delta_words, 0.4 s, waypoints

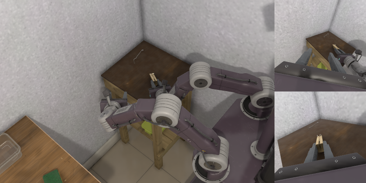R 4 1259 1095, -20 38 90, 98 0 22, 21. L -171 1077 870, 3 50 87, 100 0 -3, 60. Camera 2053, -6 77 63, 100 8 0

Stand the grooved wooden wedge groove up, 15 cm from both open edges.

R down 10 near 9 tipaway 0 open 25 L right 0
